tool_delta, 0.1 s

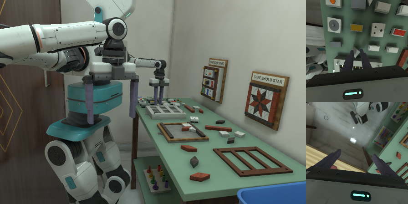R -114 211 622, 0 100 0, 83 0 56, 128. L 54 352 1377, 0 100 0, 89 0 46, 26. Base. Camera 392, 1 25 97, 100 -6 0

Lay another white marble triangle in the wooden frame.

L494498474500500501475 B500500500
